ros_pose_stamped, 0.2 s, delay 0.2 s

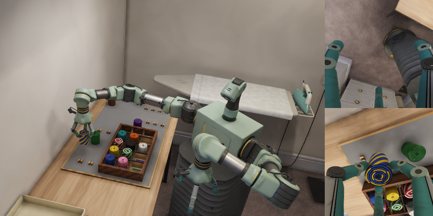R 471 -580 957, 0 -1 -100, -98 19 -1, 48, tips 0 -32 146, 28 16 147, -28 16 146. L 423 164 1126, 0 0 -100, 0 -100 0, 142, tips 0 82 147, 71 -41 147, -71 -41 147. Base. Camera 1119 604 2014, -61 -58 -54, -73 67 10
right_pose: {position: {x: 0.4714, y: -0.5804, z: 0.9573}, orientation: {x: 0.637, y: -0.771, z: 0.004, w: 0.000}}
right_gripper: {position: 0.0484}
right_thumb: {thumb_x: 0.0000, thumb_y: -0.0317, thumb_z: 0.1462}
right_index: {index_x: 0.0280, index_y: 0.0161, index_z: 0.1468}
right_middle: {middle_x: -0.0283, middle_y: 0.0162, middle_z: 0.1463}
left_pose: {position: {x: 0.4225, y: 0.1637, z: 1.1260}, orientation: {x: -1.000, y: -0.001, z: 0.000, w: 0.002}}
left_gripper: {position: 0.1421}
left_thumb: {thumb_x: 0.0000, thumb_y: 0.0820, thumb_z: 0.1466}
left_index: {index_x: 0.0711, index_y: -0.0410, index_z: 0.1465}
left_middle: {middle_x: -0.0711, middle_y: -0.0410, middle_z: 0.1465}
base: {forward: 0.0000, left: 0.0000, turn_left: 0.000}

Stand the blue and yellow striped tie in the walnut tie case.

right_pose: {position: {x: 0.3648, y: -0.5603, z: 0.9733}, orientation: {x: 0.638, y: -0.770, z: -0.001, w: -0.001}}
right_gripper: {position: 0.0336}
right_thumb: {thumb_x: 0.0000, thumb_y: -0.0224, thumb_z: 0.1435}
right_index: {index_x: 0.0154, index_y: 0.0090, index_z: 0.1423}
right_middle: {middle_x: -0.0155, middle_y: 0.0091, middle_z: 0.1419}
left_pose: {position: {x: 0.4217, y: 0.1632, z: 1.1264}, orientation: {x: -1.000, y: -0.001, z: 0.000, w: 0.003}}
base: {forward: 0.0001, left: 0.0001, turn_left: 0.000}
